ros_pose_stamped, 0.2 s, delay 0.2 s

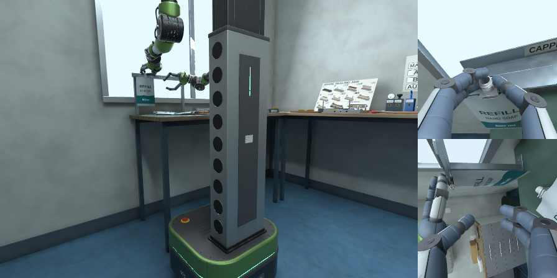R 546 19 1031, 35 88 -32, -4 -33 -94, 38, tips 0 -28 145, 12 27 147, -12 27 147. L 635 129 1103, 96 15 -25, 5 -92 -39, 9, tips 0 15 146, 12 -7 145, -12 -16 147. Base. Camera -779 665 864, 79 -59 -15, -60 -80 -1
right_pose: {position: {x: 0.5462, y: 0.0194, z: 1.0306}, orientation: {x: -0.804, y: 0.121, z: -0.135, w: 0.567}}
right_gripper: {position: 0.0381}
right_thumb: {thumb_x: 0.0000, thumb_y: -0.0279, thumb_z: 0.1453}
right_index: {index_x: 0.0115, index_y: 0.0273, index_z: 0.1468}
right_middle: {middle_x: -0.0115, middle_y: 0.0273, middle_z: 0.1468}
left_pose: {position: {x: 0.6350, y: 0.1289, z: 1.1029}, orientation: {x: -0.784, y: 0.099, z: -0.588, w: 0.172}}
left_gripper: {position: 0.0085}
left_thumb: {thumb_x: 0.0000, thumb_y: 0.0145, thumb_z: 0.1455}
left_index: {index_x: 0.0115, index_y: -0.0066, index_z: 0.1447}
left_middle: {middle_x: -0.0115, middle_y: -0.0157, middle_z: 0.1465}
base: {forward: 0.0000, left: 0.0000, turn_left: 0.000}

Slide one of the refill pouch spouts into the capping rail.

right_pose: {position: {x: 0.5461, y: 0.0194, z: 1.0307}, orientation: {x: -0.804, y: 0.121, z: -0.135, w: 0.566}}
right_gripper: {position: 0.0384}
right_thumb: {thumb_x: 0.0000, thumb_y: -0.0282, thumb_z: 0.1454}
right_index: {index_x: 0.0115, index_y: 0.0268, index_z: 0.1471}
right_middle: {middle_x: -0.0115, middle_y: 0.0268, middle_z: 0.1471}
left_pose: {position: {x: 0.6530, y: 0.1288, z: 1.1034}, orientation: {x: -0.784, y: 0.098, z: -0.588, w: 0.172}}
left_gripper: {position: 0.0000}
left_thumb: {thumb_x: 0.0000, thumb_y: 0.0086, thumb_z: 0.1435}
left_index: {index_x: 0.0115, index_y: -0.0064, index_z: 0.1447}
left_middle: {middle_x: -0.0115, middle_y: -0.0064, middle_z: 0.1433}
base: {forward: -0.0001, left: 0.0001, turn_left: 0.000}
